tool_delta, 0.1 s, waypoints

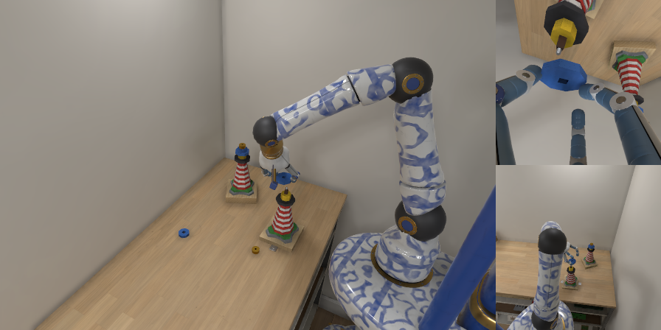R 105 588 844, 20 83 52, -83 -13 54, 48, tips 0 -53 147, 7 6 147, -29 17 147. Base. Camera 843, 1 56 83, 100 -2 0

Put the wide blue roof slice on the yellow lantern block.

R507487503497506505486t500504499i500494498m500500500 B500499500
